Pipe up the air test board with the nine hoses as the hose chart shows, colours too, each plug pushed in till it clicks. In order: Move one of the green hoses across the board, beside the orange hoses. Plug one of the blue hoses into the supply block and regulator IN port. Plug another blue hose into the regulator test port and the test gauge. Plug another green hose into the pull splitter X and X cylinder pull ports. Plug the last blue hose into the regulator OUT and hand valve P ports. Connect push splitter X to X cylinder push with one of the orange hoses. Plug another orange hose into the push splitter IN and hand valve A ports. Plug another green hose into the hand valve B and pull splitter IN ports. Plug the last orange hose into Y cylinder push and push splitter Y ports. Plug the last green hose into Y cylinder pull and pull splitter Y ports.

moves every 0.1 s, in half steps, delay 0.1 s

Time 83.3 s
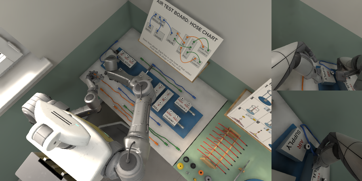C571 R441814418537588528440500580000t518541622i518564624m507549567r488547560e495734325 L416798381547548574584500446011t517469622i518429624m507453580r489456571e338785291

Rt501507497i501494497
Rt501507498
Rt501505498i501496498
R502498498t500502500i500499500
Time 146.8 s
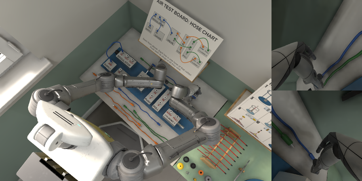C571 R578824344536587465570500571011t517532622i518570623m507547580r489543571e565725275 L521820403465588533432500427033t514483624i516415626m507453580r489456572e435762350

R500522500500506498500
R498516502
R498510500
R496504499500500500500
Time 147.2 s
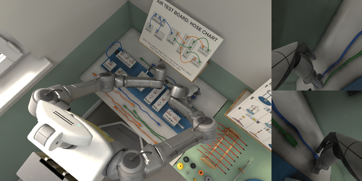C571 R578828344535586463573500569010t517531622i518570623m507547580r489543571e562729277 L521820403465588532432500427033t514483624i516415626m507453580r489456572e435762350

Re496500509
Ri500500501
hold
hold
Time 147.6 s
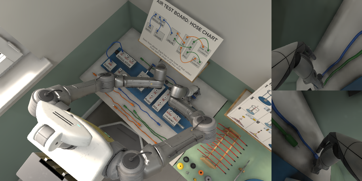C571 R578828344535586464573499569010t517531622i518570623m507547580r489543571e562728278 L521820402465588533432500427033t514483624i516415626m507453580r489456572e435762350

Rt500503500i500498501
R496506499t501505500i501496501
hold
R496508497t501505500i501495500
Rt501505500i501495500
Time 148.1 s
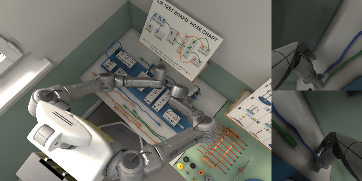C571 R579828345535586464573499569006t517535622i518568624m507547580r489543571e562728278 L521820403465588533432500427033t514483624i516415626m507453580r489456572e435762350

Rt501505500
Rt501505500i501495500
Rt501505500
R495508495t500502499i500497499 L496498501
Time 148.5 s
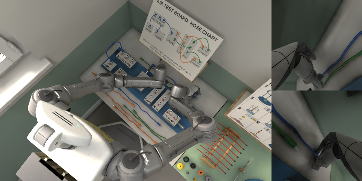C571 R579828345535586464573499569000t518541622i518567624m507547580r489543571e562728278 L521820403465588533432500427033t514483624i516415626m507453580r489456572e435762350

R498502491t500506497i501492496m500500498r500500498 L488500508
R505494487t501511495i503487494m500500496r500500497 L481502515
R514488480t501512495i503486494r500500497 L483504515
R521486478t501510496i502489496m500500497r500500497 L486504509
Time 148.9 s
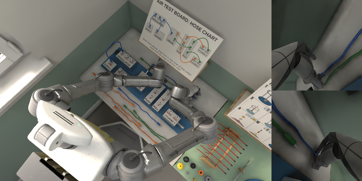C571 R580828343535586464573500569000t518542622i519565623m507547577r489543569e563728277 L519820405465588532432500427033t514483624i516415626m507453580r489456572e434763351

R518492479t500506498i500494498m500500497r500500497 L491504504
R516496481t500505499i500495498m500500497r500500497 L494504501
Rm500500497r500501497
R501496496m500500497r500501497 L496500499
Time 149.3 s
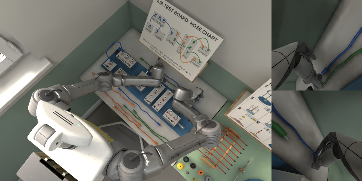C571 R584827339535586464573500569000t518541622i519565623m507547573r489543565e565726273 L518822406465588532432500427033t514483624i516415626m507453580r489456572e433763352

Rm500500497r500501497
hold
Rm500501498r500501498 L498500500
L496508501500498500500
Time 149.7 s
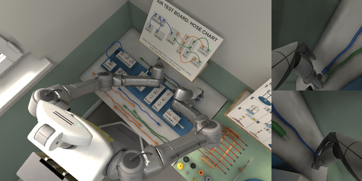C571 R584827339535586463573500569000t518541622i519565623m507547570r489545562e566726272 L518822406465588532432500427033t514483624i516415626m507453580r489456572e432763352

L496518501
Rm500501499r500501499 L496524501500496500500
R498498500 L496524501
L496518499
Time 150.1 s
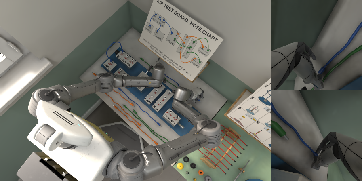C571 R584827339535586463573500569000t518541622i519565623m507548568r489546560e566726272 L518826406464588532433500425033t514483624i516415626m507453580r489456572e434763350

L496512499
L496506499
hold
Lt500499500
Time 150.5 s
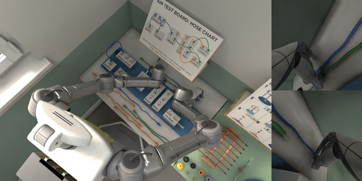C571 R584826339535586463573500569000t518541622i519565623m507549568r489546560e566726272 L518828406464588532433499425034t514484624i516415626m507453580r489456572e435763349

hold
hold
hold
hold
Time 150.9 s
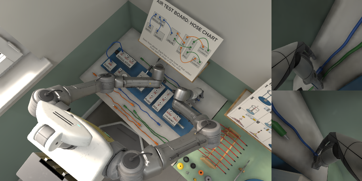C571 R584827339535586463573500569000t518541622i519565623m507549568r489546560e566726273 L518828406464588531433499426034t514484624i516415626m507453580r489456572e435763349

L496506497t501496499i501503498
L496508497t501495499i501505498
Lt501495499
Li500503499
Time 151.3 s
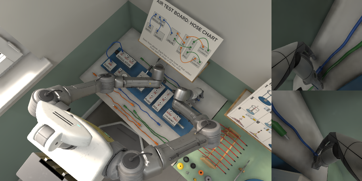C571 R584826339535586463573500569000t518541622i519565623m507549568r489546560e566726273 L517828406464588531433499426031t514484623i517419624m507453580r489456572e435763349

L498508500t501494500i500505500
Lt501494500i500505500
L498506498t500498500i500505500
Li500505500
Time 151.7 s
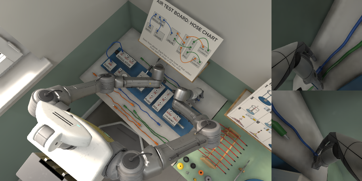C571 R584826339535586463573500569000t518541622i519565623m507549568r489546560e566726273 L518828406464588531433499426029t514484622i517424624m507453580r489456572e436763349

Li500505500
Li501505500
Li501505500
Li501505500
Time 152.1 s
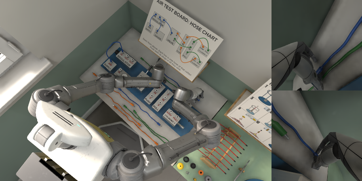C571 R584827339535586463573500569000t518541622i519565623m507549568r489546560e566726273 L518828407464588532433499426028t514485622i518429624m507453580r489456572e436763349

Li500505500
Li500505500
Li501505500
Li501505500
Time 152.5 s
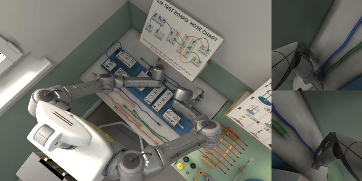C571 R584827339535586463573500569000t518541622i519565623m507549568r489546560e566726273 L518828407464588532433499426026t514485622i518433624m507453580r489456572e436763349

Li501505500
Li500505500
Li500505500
Li500505500
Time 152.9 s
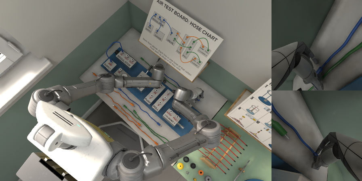C571 R584827339535586463573500569000t518541622i519565623m507549568r489546560e566726273 L518828407464588532433500426024t514485622i519437624m507453580r489456572e436763349

Li501505500
Li501505500
Li501505500
Li500505500
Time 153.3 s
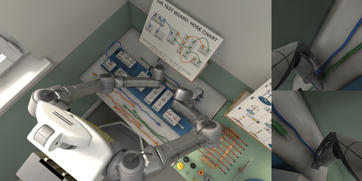C571 R584827339535586463573500569000t518541622i519565623m507549568r489546560e566726273 L518828407464588532433500426022t514485622i519441624m507453580r489456572e436763349

L494508497i500505499
Li501504499
Lt501494500i500501500
Lt501490500i501504498m500500499r500500498
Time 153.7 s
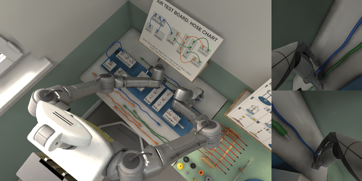C571 R584827339535586463573500569000t518541622i519565623m507549568r489546560e566726273 L518828406464588532433499426019t514485622i520446623m507453580r489456572e436763349

Lt501485498i501509495m500500496r500500497
Lt501481497i502511493r500500497
Lt502481497i502509494m500500497r500500497
Lt500499501i499495504m500500504r500500503
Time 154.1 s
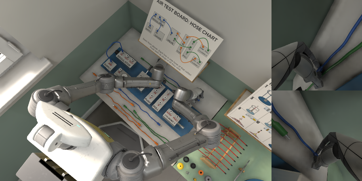C571 R584826339535586463573500569000t518541622i519565623m507549568r489546560e566726273 L517828406464588531433499426008t515478621i522455618m507453576r489456568e436763349

Lt500495500i499498502m500500503r500500502
Lt500495500m500500501r500500501
Rt501506497i500496498 Lt500494500i500502499m500500497r500500497
Lt500493500m500500497r500500497
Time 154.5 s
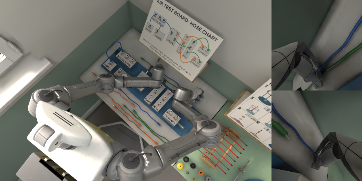C571 R584827339535586463573500569000t518541622i519565623m507549568r489546560e566726273 L518828406464588531433499426009t515478621i521452620m507453578r489456570e436763349

Lt500492500i500502499m500500497r500500497
Lt500491500i500502499m500500497r500499497
Lt501491499i501503498m500500497
Lt501490499m500500497r500499498
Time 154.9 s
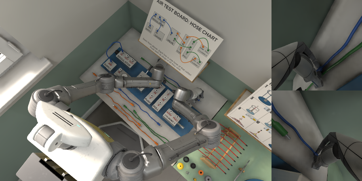C571 R584826339535586463573500569000t518542622i518566623m507549568r489546560e566726273 L518828406464588531433499426008t515478621i521454620m507453575r489456566e436763349

Lt501489499i501504498r500499498
Lt501489499i501504497m500499498
Lt501488499i501505497m500499498r500499498
Lt501487498i501505496
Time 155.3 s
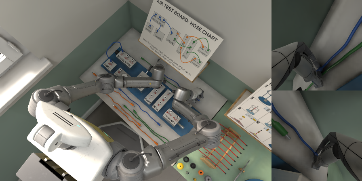C571 R584826339535586463573500569000t518542622i518566623m507549568r489546560e566726273 L518828406464588531433499426008t515478621i521454620m507452571r489454563e436763349

L500504502t501486498i501506496m500500498r500500498
L503500507t501486497i501506495m500500498r500500499e511486504
L506500509t501486498e515480507
L506500511t501487498i501505496e519480506
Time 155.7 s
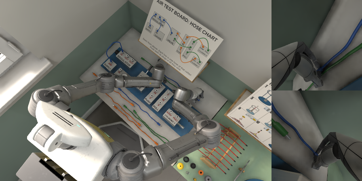C571 R584826339535586463573500569000t518542622i518566623m507549568r489546560e566726273 L518828407464588531433499426007t515477621i522455619m507452569r489454561e436762349

L504500509t501487498r500499499e516486501
Lt501486498i501506496
Lt501486497m500500499
Lt501487497
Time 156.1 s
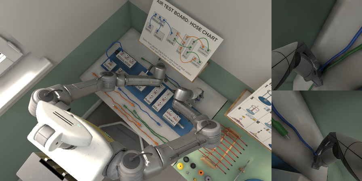C571 R584827339535586463573500569000t518542622i518566623m507549568r489546560e566726273 L520828408464588531433499425007t515476622i521454620m507452568r489453560e438759351

Lt501487497
Lt501487497i501504496m500500501r500501501
Lt501489499i499494501m500501505r500502504
Lt501491500i497482504m500501510r500501506
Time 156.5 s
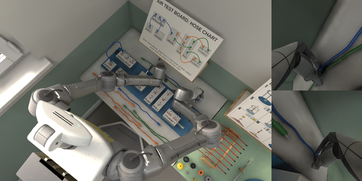C571 R584827339535586463573500569000t518542622i518566623m507549568r489546560e566726273 L520828408464588531433499425007t515475622i521454620m507452568r489453560e438759351

Li497480504m499500507r500503508
Li498484503m499500503r500502507
Lt501495501i499493501m500500502
L498504502t501494500m500500502
